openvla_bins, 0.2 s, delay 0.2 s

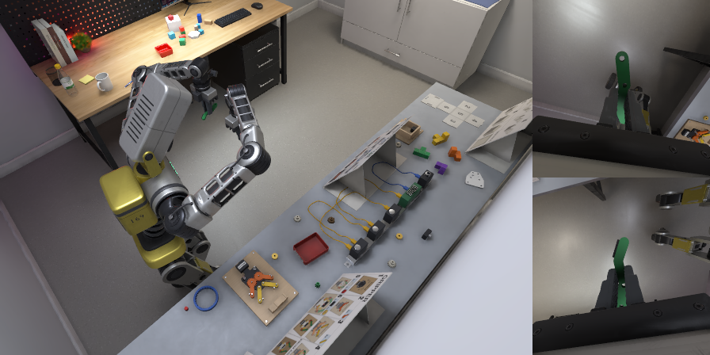R -93 -163 1370, 4 62 78, -70 57 -42, 12. L -247 -285 1471, 5 63 78, 75 49 -44, 12. Base. Camera 1303, -5 -63 -78

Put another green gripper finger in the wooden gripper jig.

128 128 128 128 128 128 1 128 128 128 128 128 128 1 131 128 103
